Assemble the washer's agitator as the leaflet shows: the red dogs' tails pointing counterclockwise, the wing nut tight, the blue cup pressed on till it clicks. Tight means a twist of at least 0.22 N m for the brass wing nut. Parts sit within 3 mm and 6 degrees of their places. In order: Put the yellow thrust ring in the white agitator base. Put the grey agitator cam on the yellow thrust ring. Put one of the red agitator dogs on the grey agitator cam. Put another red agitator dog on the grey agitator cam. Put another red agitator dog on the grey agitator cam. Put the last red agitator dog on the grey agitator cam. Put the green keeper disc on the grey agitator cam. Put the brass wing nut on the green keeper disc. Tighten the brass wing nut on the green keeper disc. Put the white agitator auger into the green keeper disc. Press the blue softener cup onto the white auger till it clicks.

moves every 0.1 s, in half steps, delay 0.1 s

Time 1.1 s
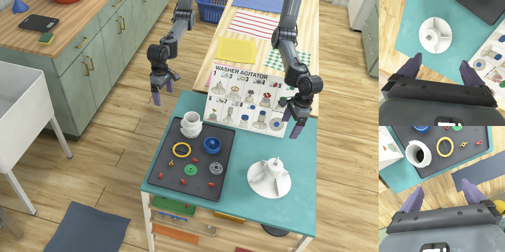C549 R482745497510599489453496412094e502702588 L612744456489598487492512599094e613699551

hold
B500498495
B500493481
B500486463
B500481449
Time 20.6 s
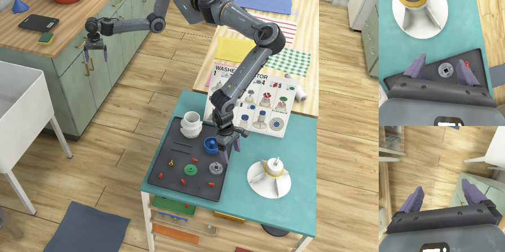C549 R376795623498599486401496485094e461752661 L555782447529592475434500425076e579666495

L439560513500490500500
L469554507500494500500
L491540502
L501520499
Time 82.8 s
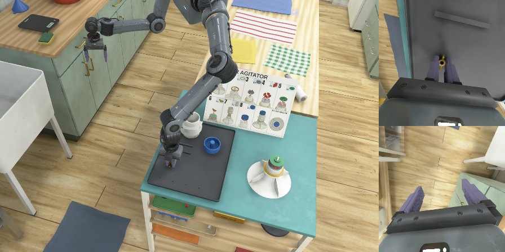C549 R376795623498599485401496485094e461752661 L491808452499600500597501474017e538688482

hold
hold
L500484500
L504466499
L520446495500502500500
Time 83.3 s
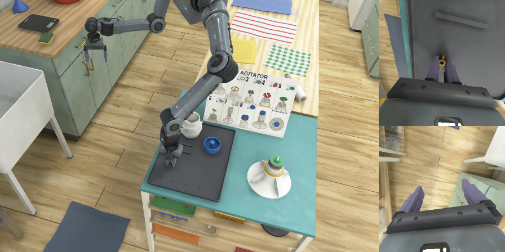C549 R375795623498599485401496485094e461752661 L491806452499600500597501474017e539688482

L543436493
L573438490501504499500
L592444488501506499500
L604450486500506500500
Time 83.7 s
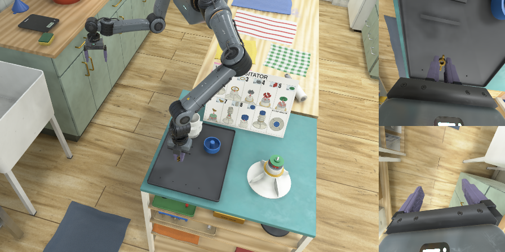C549 R375795623498599485401496485094e461752661 L503793450500600500596500472017e551680483

L610456486500506500500
L610460486500508500500
L607462486500508500500e569468534
L608462484500508500500
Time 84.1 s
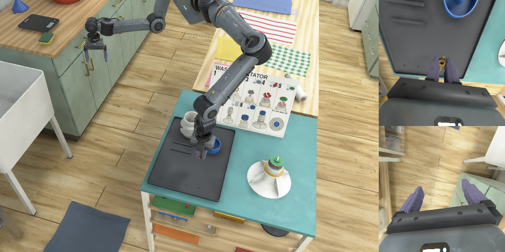C549 R376795623498599485401496485094e461752661 L527783447500600500594500466017e568671489

L610462486501508499500
L611462485501508499500
L610460483500506500500
L610460486500506500500
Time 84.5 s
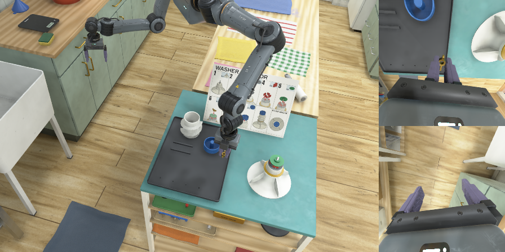C549 R376795623498599485401496485094e461752661 L555773444500600500592500460017e583662498

L608462484500508500500
L608462484499508499500
L608462484499506499500
L611466485500506500500
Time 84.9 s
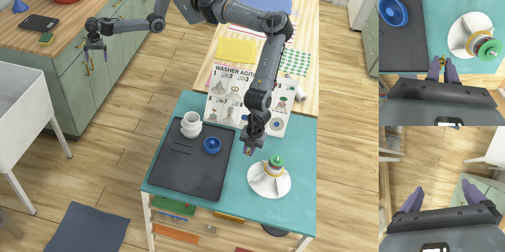C549 R376795623498599485401496485094e461752661 L576766441500600500590500456017e587657503

L611470485500506500500
L602484487500506500500
L590502488
L554518491499502499500
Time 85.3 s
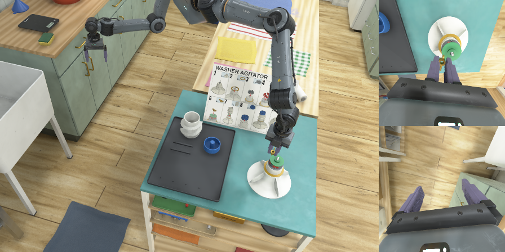C549 R376795623498599485401496485094e461752661 L601761437499600500588501452017e588655504

L519526496
L503520500
hold
L500502500
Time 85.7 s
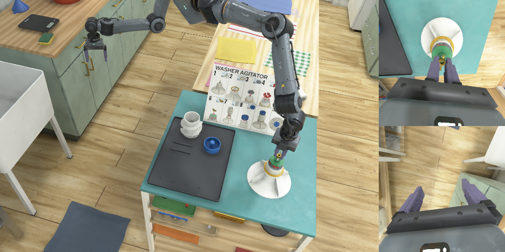C549 R375795623498599485401496485094e461752661 L604765437500600499587500451017e587658503

hold
hold
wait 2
L500502500501502501500
L500506500
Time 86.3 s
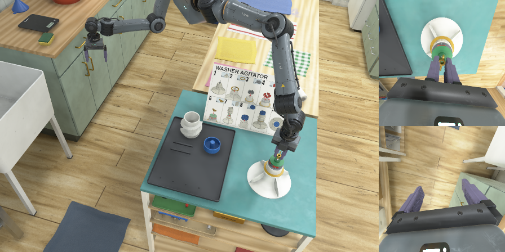C549 R376795623498599485401496485094e461752661 L604765437500600499587500451017e587658503

L501508501503500500500
L501508501
L500508500
L500510500
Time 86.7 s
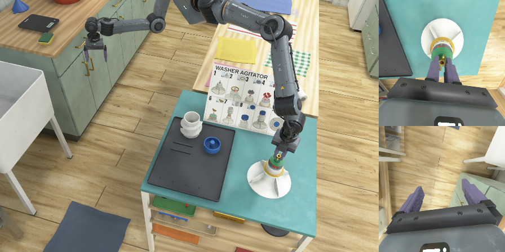C549 R376795623498599485401496485094e461752661 L604767437500600501587501451017e586659502

L500508500
hold
hold
L499500499500546500500
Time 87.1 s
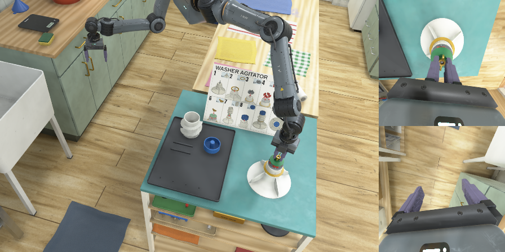C549 R376795623498599485401496485094e461752661 L604768437500600501587501451017e586660501

L499500499500594500500
L499500499500612500500
L499500499500612500500
L500500500500612500500
